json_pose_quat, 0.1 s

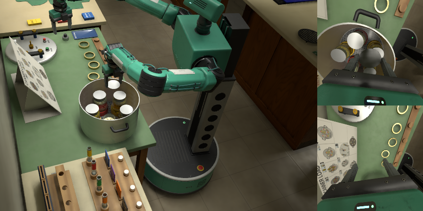R 750 -256 344, 0 0 -100, -87 -50 0, 79. L 512 67 224, 0 -1 -100, -96 -28 0, 67. Base. Camera 698 1337 1392, -24 -66 -71, -97 22 12
{"right": {"position": [0.750, -0.256, 0.344], "rotation": [0.002, 0.866, -0.500, 0.000], "gripper": 0.079}, "left": {"position": [0.512, 0.067, 0.224], "rotation": [0.002, 0.800, -0.599, 0.004], "gripper": 0.067}, "base": [0.000, 0.000, 0.000]}

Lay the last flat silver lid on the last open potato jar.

{"right": {"rotation": [0.003, 0.866, -0.500, 0.000]}, "left": {"position": [0.527, 0.129, 0.214], "rotation": [0.000, 0.801, -0.599, 0.002], "gripper": 0.063}}
